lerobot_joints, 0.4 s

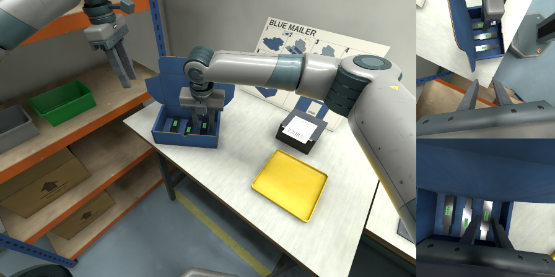R joints 89 3 -94 85 81 -85 81, 619 102 29, 14 0 -99, 4 -100 0, 38. L joints 93 50 -74 89 97 -105 -46, 639 342 188, -2 -10 -99, -100 -4 2, 40. Torso joints 603. Base. Head 9 48. Camera 134 14 526, 66 10 -75, 15 -99 0
{"right_j1.pos": 89.1, "right_j2.pos": 3.0, "right_j3.pos": -93.5, "right_j4.pos": 85.2, "right_j5.pos": 81.0, "right_j6.pos": -85.0, "right_j7.pos": 80.5, "right_grip.pos": 30, "left_j1.pos": 92.9, "left_j2.pos": 49.5, "left_j3.pos": -74.0, "left_j4.pos": 88.7, "left_j5.pos": 96.7, "left_j6.pos": -105.1, "left_j7.pos": -46.4, "left_grip.pos": 31, "t1.pos": 603.1, "forward.pos": 0.0, "left.pos": 0.0, "turn_left.pos": 0.0, "pan.pos": 8.6, "tilt.pos": 48.2}

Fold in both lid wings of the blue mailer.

{"right_j1.pos": 93.4, "right_j2.pos": 5.5, "right_j3.pos": -89.0, "right_j4.pos": 87.8, "right_j5.pos": 86.2, "right_j6.pos": -88.7, "right_j7.pos": 74.5, "right_grip.pos": 30, "left_j1.pos": 92.9, "left_j2.pos": 49.5, "left_j3.pos": -74.0, "left_j4.pos": 88.7, "left_j5.pos": 96.7, "left_j6.pos": -105.1, "left_j7.pos": -46.3, "left_grip.pos": 31, "t1.pos": 603.1, "forward.pos": 0.0, "left.pos": 0.0, "turn_left.pos": 0.0, "pan.pos": 8.6, "tilt.pos": 48.3}
